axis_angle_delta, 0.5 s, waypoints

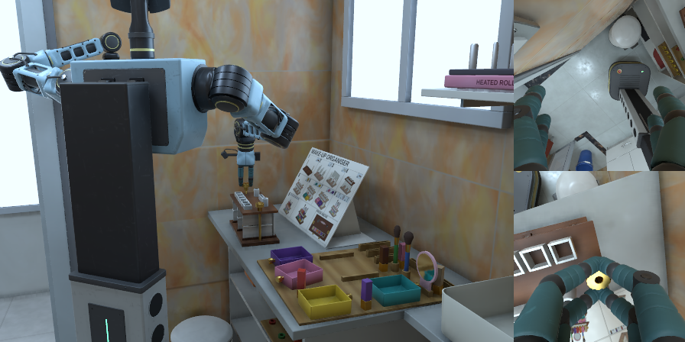R 575 -63 161, 16 8 -98, 92 36 18, 0, tips 19 -3 130, 19 3 131, -19 2 130, -19 -4 130. L 353 336 451, 0 0 -100, 0 -100 0, 112, tips 19 66 131, 19 -66 131, -19 -66 131, -19 66 131. Base. Camera -952 -696 568, 91 35 -21, 36 -93 -1

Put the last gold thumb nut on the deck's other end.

right position: 0.0 0.0 -1.3; thumb: -0.1 0.7 -0.3; index: 0.0 -1.0 -0.5; middle: 0.0 -0.9 -0.5; ring: 0.0 1.0 -0.5
left position: 0.0 0.0 0.0; rotation: 0.72 -0.69 0.10 0.1
